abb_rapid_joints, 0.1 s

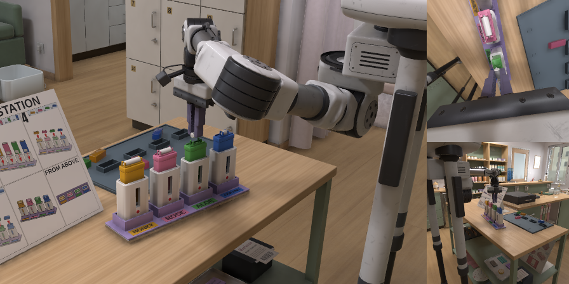R joints -78 107 75 133 -113 -89 -125, 566 42 190, 0 0 -100, 92 -38 0, 11. Torso joints 663. Base. Camera 18 1185 702, 37 -84 -39, -91 -42 5
MoveAbsJ [-78.1,107.4,75.1,133.4,-112.6,-88.7,-124.7], vmax, fine, tool0;
g_MoveTo 10.6;
Set_torso [662.7];
Set_base [0.0,0.0,0.0];

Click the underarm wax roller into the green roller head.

MoveAbsJ [-77.8,107.1,75.8,134.0,-111.9,-88.2,-125.3], vmax, fine, tool0;
g_MoveTo 0.0;
Set_base [0.0,0.1,0.0];
